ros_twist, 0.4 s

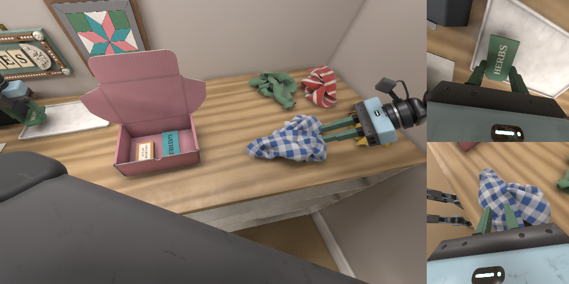R 564 -194 108, -5 71 -70, 100 8 0, 27. L 377 754 54, -1 1 -100, 67 -75 -1, 49. Base. Head 18 54. Camera 189 23 467, 56 18 -81, 31 -95 0

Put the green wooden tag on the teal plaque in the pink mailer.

right_twist: {linear: {x: 0.000, y: 0.000, z: 0.000}, angular: {x: 0.00, y: 0.00, z: 0.00}}
right_gripper: {position: 0.027}
left_twist: {linear: {x: -0.056, y: -0.202, z: 0.059}, angular: {x: -0.01, y: -0.01, z: -0.09}}
left_gripper: {position: 0.047}
cmd_vel: {linear: {x: 0.000, y: 0.000}, angular: {z: 0.000}}
head: {pan: 0.00, tilt: 0.00}
